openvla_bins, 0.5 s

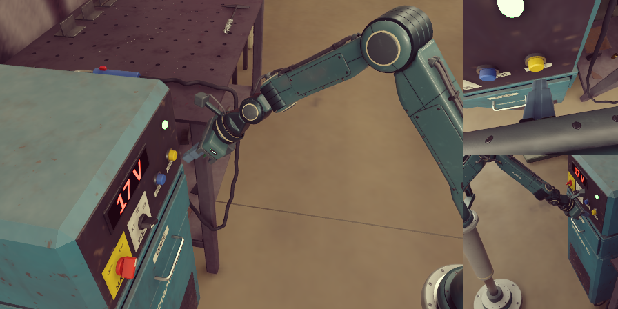R -100 4 902, -68 44 58, 20 -66 73, 0. Camera 1554, -2 -75 -67

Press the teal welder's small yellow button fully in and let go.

118 128 130 128 128 128 0
